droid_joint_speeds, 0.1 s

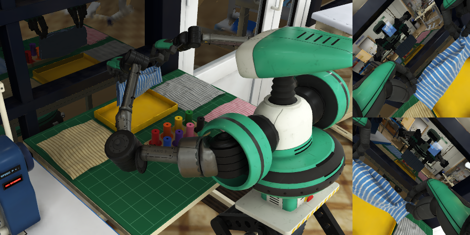R joints 107 37 -89 88 -125 55 -130, 693 -93 1017, 30 4 -95, 93 21 30, 0, tips 16 42 123, 25 56 125, 7 58 125, -10 43 56, -22 42 51. L joints 81 32 -53 92 39 -72 35, 680 102 1015, 30 -2 -95, -93 21 -30, 0, tips 17 -45 122, 24 -57 124, 5 -56 124, -10 -43 56, -22 -42 51. Torso joints 198. Base. Camera -404 873 1764, 58 -58 -57, -68 -73 4

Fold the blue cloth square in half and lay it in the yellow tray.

[-0.16, -0.11, -0.05, -0.21, -0.47, -0.30, 0.26, 1.00, 0.000, 0.000, 0.000, 0.000, 0.000, 0.000, 0.000, 0.000, 0.000, 0.000, 0.000, 0.000, 0.000, 0.000, 0.000, -0.11, -0.08, -0.06, -0.24, -0.31, 0.45, -0.02, 1.00, 0.000, 0.000, 0.000, 0.000, 0.000, 0.000, 0.000, 0.000, 0.000, 0.000, 0.000, 0.000, 0.000, 0.000, 0.000, 0.000, 0.000, 0.000, 0.00]
